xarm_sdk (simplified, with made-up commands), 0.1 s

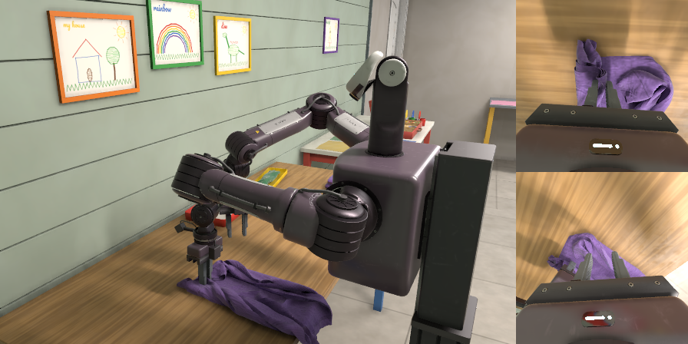R 505 -90 910, -1 0 -100, -70 -71 0, 36. L 528 43 809, 0 5 -100, 1 -100 -5, 14. Base. Camera -161 885 1486, 49 -81 -31, -86 -52 0
right.set_servo_cartesian([504.6, -90.5, 909.5, 179.9, 0.5, -44.6])
right.set_gripper_position(276)
left.set_servo_cartesian([527.9, 43.4, 808.9, -176.9, 0.1, 0.3])
left.set_gripper_position(105)
base.move(0.0, 0.0, 0.0)

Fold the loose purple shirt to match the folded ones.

right.set_servo_cartesian([504.6, -90.2, 909.6, 179.9, 0.4, -44.6])
left.set_servo_cartesian([526.3, 40.1, 815.5, -179.7, 0.3, 0.3])
base.move(-0.2, 0.0, 0.0)
